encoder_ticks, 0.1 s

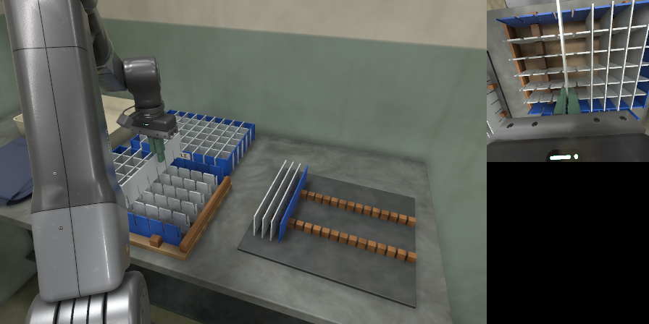R joints -33 39 82 -1 59 33, 528 223 153, 0 -1 -100, 0 100 -1, 2. Torso joints 485. Base. Camera -76 -238 630, 78 29 -56, 35 -94 0
1674,2496,2986,2041,2714,2426,2,485,0,0,2048

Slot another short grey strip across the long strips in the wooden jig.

1646,2505,2977,2043,2713,2450,0,485,0,0,2048
